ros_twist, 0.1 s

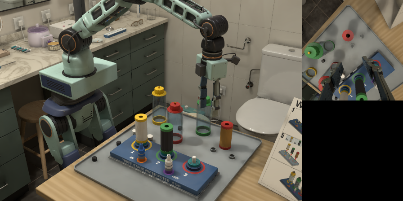R 654 25 196, -1 0 -100, 89 -47 -1, 60. Base. Camera 1167 -946 794, -55 70 -47, 79 61 -2

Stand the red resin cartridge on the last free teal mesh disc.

twist: {linear: {x: 0.092, y: 0.166, z: -0.087}, angular: {x: -0.03, y: -0.01, z: 0.66}}
gripper: {position: 0.060}
cmd_vel: {linear: {x: 0.000, y: 0.000}, angular: {z: 0.00}}
